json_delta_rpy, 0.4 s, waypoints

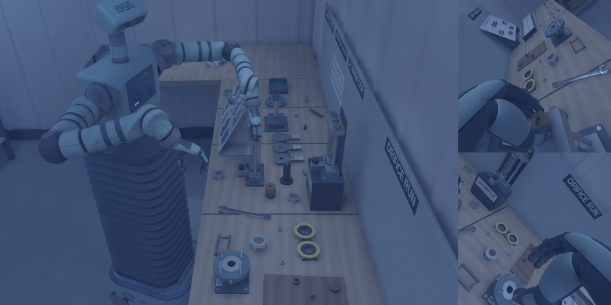R 470 -348 382, 0 0 -100, 94 35 0, 40, tips 12 13 104, 20 65 105, 5 66 105. L 496 115 226, -1 0 -100, -64 77 1, 18, tips 13 -24 104, 20 -55 105, 5 -55 105. Base. Camera 1005 -1255 1148, -34 75 -56, 92 39 -4

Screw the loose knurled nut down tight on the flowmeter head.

{"right": {"position": {"x": -0.2, "y": -0.3, "z": 0.0}, "thumb": {"thumb_x": -0.3, "thumb_y": -0.7, "thumb_z": 0.0}, "index": {"index_x": 0.8, "index_y": 0.3, "index_z": -0.1}, "middle": {"middle_x": 0.0, "middle_y": -0.1, "middle_z": 0.0}}, "left": {"position": {"x": 0.5, "y": -0.6, "z": -0.4}, "rotation": {"roll": -0.4, "pitch": -0.6, "yaw": -48.3}, "grip": 0.05, "thumb": {"thumb_x": 0.4, "thumb_y": -14.5, "thumb_z": -4.7}, "index": {"index_x": -1.0, "index_y": 5.7, "index_z": -1.9}, "middle": {"middle_x": 0.0, "middle_y": 8.0, "middle_z": -3.0}}, "base": {"forward": -0.1, "left": 0.1, "turn_left": 0.0}}
